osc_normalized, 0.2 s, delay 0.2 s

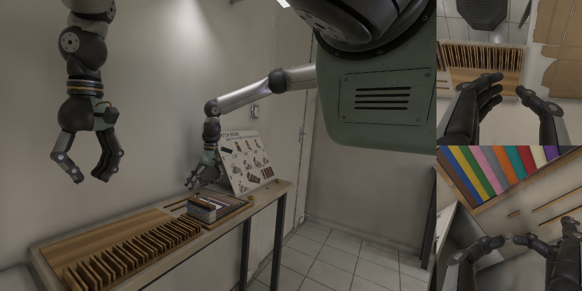R 609 -165 876, 0 1 -100, 39 92 1, 11, tips 0 -16 129, 23 90 138, 0 13 131, -23 91 138. L 484 334 1040, -1 0 -100, -1 100 0, 21, tips 0 20 144, 23 -19 147, 0 -19 147, -23 -18 146. Base. Camera 28 496 1166, 63 -77 -14, -77 -64 5

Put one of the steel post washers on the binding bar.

[-0.094, 0.230, 0.086, 0.000, 0.000, 0.000, 1.00, 0.000, 0.000, 0.000, 0.000, -0.028, 0.010, 0.000, -0.006, -0.005, 0.000, -0.003, 0.002, 0.000, 0.000, 0.000, 0.000, 0.000, 0.000, 0.66, 0.000, 0.000, 0.000, 0.000, 0.000, 0.000, 0.000, 0.000, 0.000, 0.000, 0.000, 0.000, 0.000, 0.000, 0.000]
